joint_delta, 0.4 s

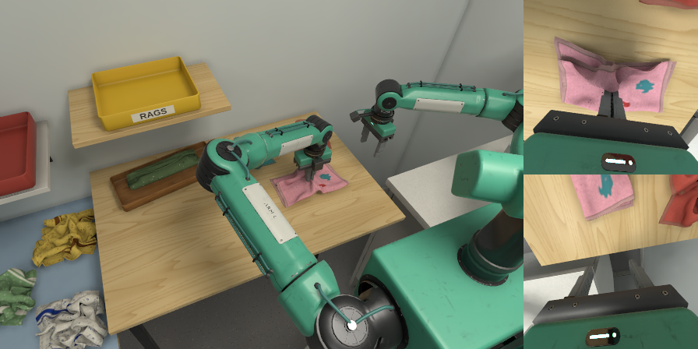R joints 100 44 -97 103 96 -88 -32, 587 -212 119, 1 0 -100, 100 1 1, 68. L joints 103 15 -112 90 103 -72 69, 593 9 48, 0 0 -100, -3 -100 0, 2. Torso joints 624. Base. Camera -59 458 921, 62 -26 -74, -38 -92 1

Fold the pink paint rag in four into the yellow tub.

L502501502500502497499498 B500500500
